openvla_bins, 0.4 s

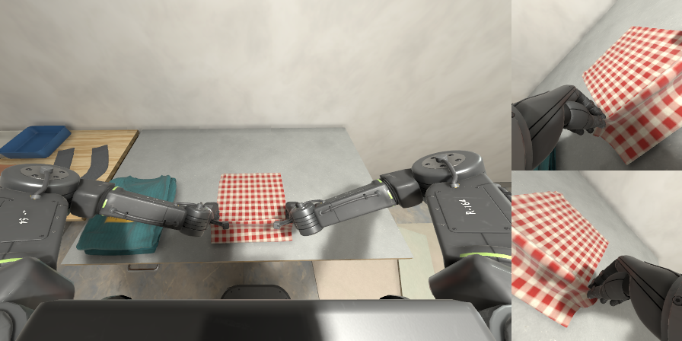R 126 186 651, 1 71 71, -1 -71 71, 0, tips 13 35 106, 18 44 106, 6 45 107, -10 38 102, -24 40 92. L -151 187 650, 1 70 71, 1 71 -70, 0, tips 12 -36 105, 18 -44 106, 4 -43 106, -11 -38 102, -23 -40 92. Base. Head 0 52. Camera 1530, 0 -61 -79

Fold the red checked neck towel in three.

127 117 161 149 128 128 0 128 128 128 128 128 128 128 128 128 128 128 128 128 128 128 127 117 161 150 128 128 0 128 128 128 128 128 128 128 128 128 128 128 128 128 128 128 128 128 128 128 128
